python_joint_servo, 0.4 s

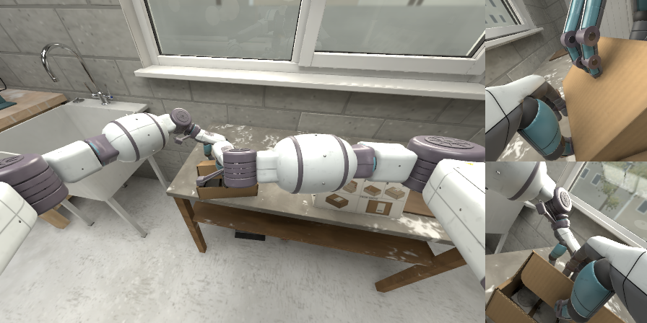R joints 104 36 -91 125 17 -79 84, 689 38 907, 33 7 -94, 92 19 34, 47, tips 21 24 153, 29 92 155, 6 91 154. L joints 102 33 -83 70 124 -61 -63, 811 49 825, -13 -21 -97, -8 98 -20, 45, tips 22 -25 153, 29 -90 155, 6 -91 154. Torso joints 404. Base. Head -4 43. Camera 229 -6 1360, 73 -5 -68, -7 -100 0
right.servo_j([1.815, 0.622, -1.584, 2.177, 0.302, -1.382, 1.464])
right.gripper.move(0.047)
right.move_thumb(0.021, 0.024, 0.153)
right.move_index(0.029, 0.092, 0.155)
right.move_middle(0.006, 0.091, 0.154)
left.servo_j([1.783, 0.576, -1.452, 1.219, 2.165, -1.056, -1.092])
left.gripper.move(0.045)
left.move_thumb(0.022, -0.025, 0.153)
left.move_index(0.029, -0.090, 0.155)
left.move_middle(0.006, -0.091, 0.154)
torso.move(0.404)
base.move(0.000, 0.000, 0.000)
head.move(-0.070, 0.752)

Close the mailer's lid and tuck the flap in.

right.servo_j([1.766, 0.628, -1.627, 2.203, 0.128, -1.388, 1.522])
right.gripper.move(0.032)
right.move_thumb(0.022, 0.028, 0.152)
right.move_index(0.029, 0.087, 0.155)
right.move_middle(0.006, 0.089, 0.154)
left.servo_j([1.783, 0.576, -1.452, 1.219, 2.165, -1.057, -1.093])
left.move_index(0.030, -0.091, 0.154)
left.move_middle(0.006, -0.090, 0.154)
